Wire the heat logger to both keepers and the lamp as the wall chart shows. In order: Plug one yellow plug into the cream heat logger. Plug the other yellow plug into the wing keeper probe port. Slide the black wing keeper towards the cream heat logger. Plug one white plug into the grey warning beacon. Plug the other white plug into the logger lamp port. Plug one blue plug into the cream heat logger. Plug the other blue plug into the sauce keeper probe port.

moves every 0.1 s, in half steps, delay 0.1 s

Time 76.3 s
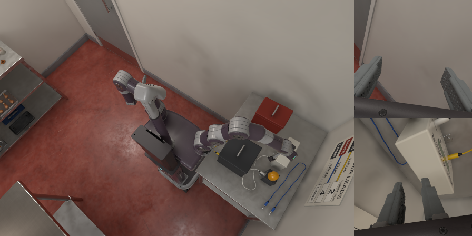C566 R634809323549587501454525585029e549723335 L399819477511526596596471497094e401736416

R527490462551584472500
R524492459550584473500
R521492456547582473500
R516494456545578472500
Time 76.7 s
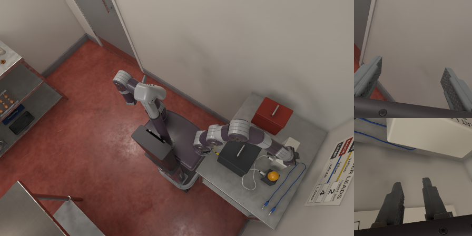C566 R641807314566575495523487596032e549724332 L399819477511526596596471497094e401736416

R512494455544574471500
R507494453543572472500
R504494451544572471500
R503496446545576469500
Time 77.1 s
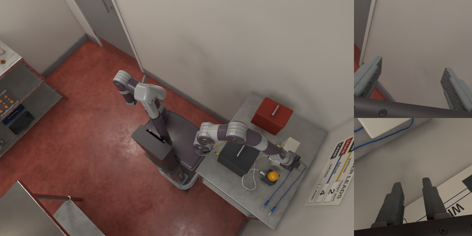C566 R643806304573565479561451562032e545733332 L399819477510526596596471497094e401736416

R499498442547580465500
R493496442547580465500
R488496442545580463500
R485496442544580462500
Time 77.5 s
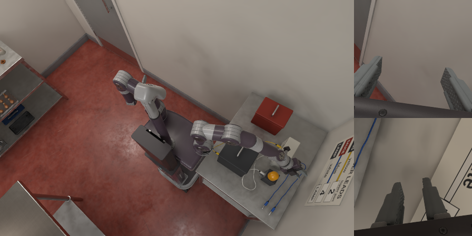C566 R643806291571558460564423502032e543743333 L399819477510526596596471497094e402736416

R480498443541580459500
R475498443540582458500
R471500445537582458500
R468502448537582458500
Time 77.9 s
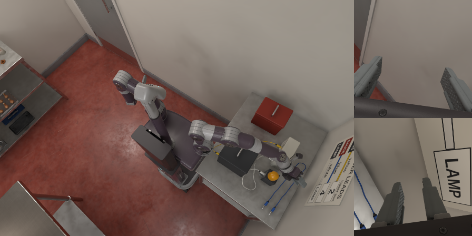C566 R638806279557556440524418448032e543751333 L399819477511526596596471497094e401736416

R465504450534584458500
R461504455533584456500
R458510457528584458500
R455522463527584459500
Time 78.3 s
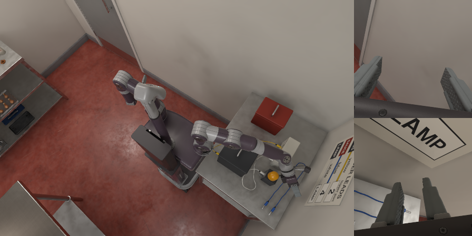C566 R630807269535559427463437431032e548755331 L399819477511526596596471497094e401736416

R453532467526586461500
R452534471523588461500
R453536476521588462500e533534476 Le499500501
R453538481520588463500
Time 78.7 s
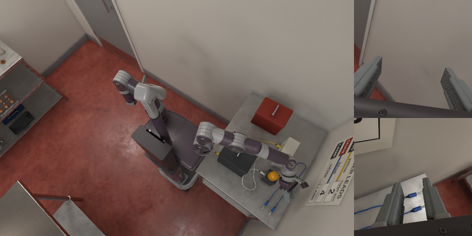C566 R620814262507568427414467461032e554760327 L399819477511526596596471497094e401736416

R453542487519590465500
R455546491517592469500
R459552496516592473500e537528461
R462558501514592475500e534530458
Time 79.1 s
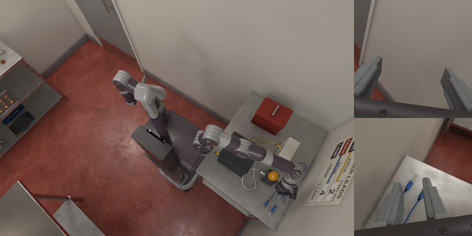C566 R611824259481579442403492521032e561767320 L399819477511526596596471497094e401735416

R469566503511582480500e530526456 Le506502497
R479580501510562487500
R492582500506536492500
R500572503501516496500
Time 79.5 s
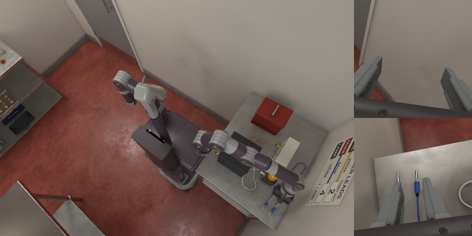C566 R605839259466587464426499567032e567774312 L399819477511526596596471497094e402736416

R503548506
R501522507
hold
hold
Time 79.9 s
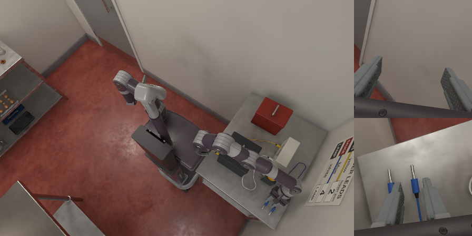C566 R606848259466587465429500570032e568778312 L399818477511526596596471497094e402736416

hold
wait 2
R500496503
hold
hold
